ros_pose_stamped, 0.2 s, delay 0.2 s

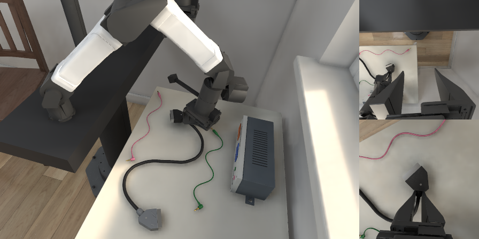R 397 -145 780, -15 -2 -99, 45 89 -9, 14. L 269 46 992, -1 -1 -100, -8 100 -1, 75. Camera 480 -654 1343, -14 66 -74, 96 26 5
right_pose: {position: {x: 0.3968, y: -0.1445, z: 0.7799}, orientation: {x: -0.232, y: -0.970, z: 0.028, w: 0.069}}
right_gripper: {position: 0.0145}
left_pose: {position: {x: 0.2687, y: 0.0459, z: 0.9916}, orientation: {x: 0.040, y: -0.999, z: 0.004, w: 0.005}}
left_gripper: {position: 0.0750}

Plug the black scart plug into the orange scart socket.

right_pose: {position: {x: 0.3910, y: -0.1514, z: 0.8231}, orientation: {x: -0.202, y: -0.978, z: 0.044, w: 0.034}}
right_gripper: {position: 0.0045}
left_pose: {position: {x: 0.2687, y: 0.0460, z: 0.9916}, orientation: {x: 0.040, y: -0.999, z: 0.004, w: 0.005}}
